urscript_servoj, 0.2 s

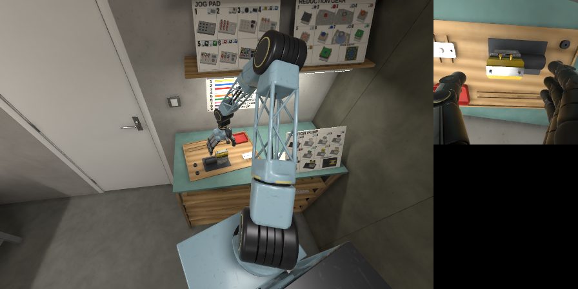R joints 35 48 22 109 -33 30 -71, 659 -185 1054, 0 2 -100, 16 99 2, 145, tips 0 -86 176, 30 83 178, 0 83 178, -30 83 178. Torso joints 768. Camera 10 169 1917, 59 -29 -75, -44 -90 0
servoj([0.6118, 0.8403, 0.3915, 1.8940, -0.5711, 0.5183, -1.2470])
rq_move(11)
set_thumb([0.000, -0.086, 0.176])
set_index([0.030, 0.083, 0.178])
set_middle([0.000, 0.083, 0.178])
set_ring([-0.030, 0.083, 0.178])
set_torso([0.768])

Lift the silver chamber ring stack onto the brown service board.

servoj([0.6042, 0.8546, 0.3811, 1.8911, -0.5780, 0.5043, -1.2416])
rq_move(41)
set_thumb([0.000, -0.076, 0.176])
set_index([0.030, 0.073, 0.178])
set_middle([0.000, 0.072, 0.178])
set_ring([-0.030, 0.073, 0.178])
